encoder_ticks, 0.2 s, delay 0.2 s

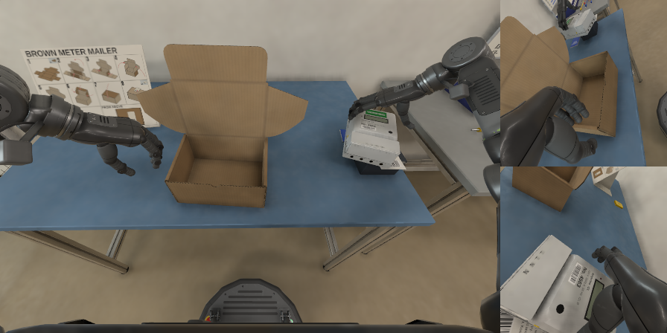R joints 76 47 -52 50 95 -91 -67, 563 -400 1010, -2 -6 -100, 38 92 -7, 96, tips 15 -37 106, 21 130 107, 4 130 108, -13 131 104, -31 125 83. L joints 53 72 -30 127 101 -78 -10, 345 236 1072, 0 0 -100, -50 87 0, 35, tips 15 -22 124, 21 -72 125, 4 -72 125, -13 -72 122, -28 -75 109. Torso joints 317. Base. Head 0 50. Camera 81 0 1402, 62 0 -78, 0 -100 0
2918,2586,1461,2620,3133,1008,1282,96,15,-37,106,21,130,107,4,130,108,-13,131,104,-31,125,83,2646,2868,1703,3495,3194,1161,1940,35,15,-22,124,21,-72,125,4,-72,125,-13,-72,122,-28,-75,109,317,0,0,2048,2049,2616

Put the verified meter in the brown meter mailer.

2895,2589,1465,2617,3133,1022,1265,96,15,-37,106,21,130,107,4,130,108,-13,131,104,-30,125,84,2646,2868,1703,3495,3194,1161,1940,35,15,-22,124,21,-73,125,4,-72,126,-13,-72,122,-27,-74,109,317,0,0,2048,2049,2616
